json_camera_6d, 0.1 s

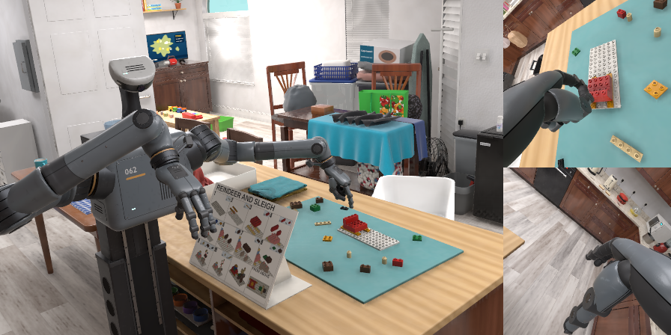R -130 120 1165, 8 95 30, 63 19 -76, 96, tips 17 -13 122, 29 106 123, 6 107 125, -18 107 121. L 326 126 2005, -6 93 37, -88 -22 42, 0, tips 36 -77 94, 29 -110 121, 6 -40 65, -13 -37 59. Base. Camera 862, -8 -95 -30
{"right": {"position": [-0.130, 0.120, 1.165], "rotation": [0.775, -0.245, 0.583, 0.628, 0.188, -0.755], "gripper": 0.096, "thumb": [0.017, -0.013, 0.122], "index": [0.029, 0.106, 0.123], "middle": [0.006, 0.107, 0.125], "ring": [-0.018, 0.107, 0.121]}, "left": {"position": [0.326, 0.126, 2.005], "rotation": [-0.468, 0.304, -0.830, -0.882, -0.220, 0.416], "gripper": 0.000, "thumb": [0.036, -0.077, 0.094], "index": [0.029, -0.110, 0.121], "middle": [0.006, -0.040, 0.065], "ring": [-0.013, -0.037, 0.059]}, "base": [0.000, 0.000, 0.000]}

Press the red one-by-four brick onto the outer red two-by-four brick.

{"right": {"position": [-0.130, 0.120, 1.165], "rotation": [0.775, -0.246, 0.582, 0.628, 0.188, -0.756], "gripper": 0.096, "thumb": [0.017, -0.013, 0.122], "index": [0.029, 0.106, 0.124], "middle": [0.006, 0.107, 0.125], "ring": [-0.018, 0.107, 0.121]}, "left": {"position": [0.324, 0.131, 2.006], "rotation": [-0.468, 0.304, -0.830, -0.882, -0.221, 0.417], "gripper": 0.000, "thumb": [0.036, -0.078, 0.094], "index": [0.029, -0.110, 0.121], "middle": [0.006, -0.040, 0.066], "ring": [-0.013, -0.037, 0.059]}, "base": [0.000, 0.000, 0.000]}
